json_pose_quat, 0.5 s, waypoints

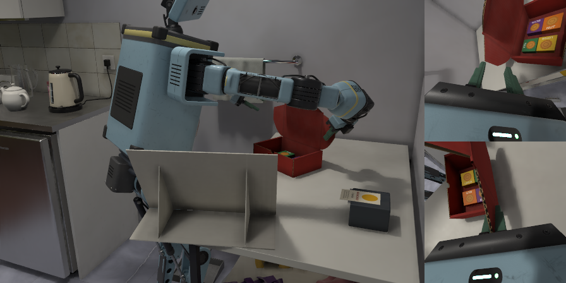R 539 -351 141, -5 62 -78, 100 5 -3, 2. L 456 -19 222, 68 -51 -53, -65 -9 -75, 42. Base. Camera -614 -1395 641, 49 81 -32, 85 -52 -3
{"right": {"position": [0.539, -0.351, 0.141], "rotation": [0.249, -0.654, -0.680, -0.218], "gripper": 0.002}, "left": {"position": [0.456, -0.019, 0.222], "rotation": [0.109, -0.567, 0.666, -0.473], "gripper": 0.042}, "base": [0.000, 0.000, 0.000]}

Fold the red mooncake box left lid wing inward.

{"right": {"position": [0.539, -0.351, 0.140], "rotation": [0.250, -0.654, -0.680, -0.218], "gripper": 0.000}, "left": {"position": [0.483, -0.012, 0.219], "rotation": [-0.043, -0.632, 0.674, -0.379], "gripper": 0.046}}
